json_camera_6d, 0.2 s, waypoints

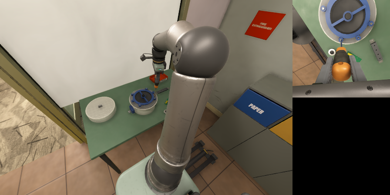R 67 -118 688, 0 68 73, -11 -73 68, 31. Base. Camera 722, 0 -68 -73
{"arm": {"position": [0.067, -0.118, 0.688], "rotation": [-0.994, 0.077, -0.077, -0.109, -0.728, 0.677], "gripper": 0.031}, "base": [0.000, 0.000, 0.000]}

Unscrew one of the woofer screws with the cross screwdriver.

{"arm": {"position": [0.067, -0.117, 0.688], "rotation": [-0.919, -0.290, 0.267, 0.394, -0.673, 0.626], "gripper": 0.021}, "base": [0.000, 0.000, 0.000]}
